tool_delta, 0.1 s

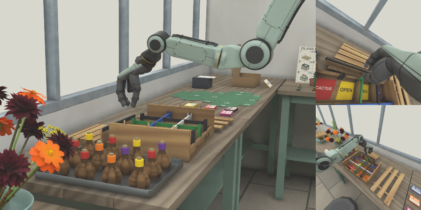R -103 315 1613, 0 100 1, -79 0 62, 18, tips 19 38 149, 31 75 150, 8 75 150, -13 48 80. Base. Camera 467, 0 20 98, 100 -1 0

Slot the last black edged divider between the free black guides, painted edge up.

R518512499500501484501t500500500i500499500m500500500r500500500 B500500500
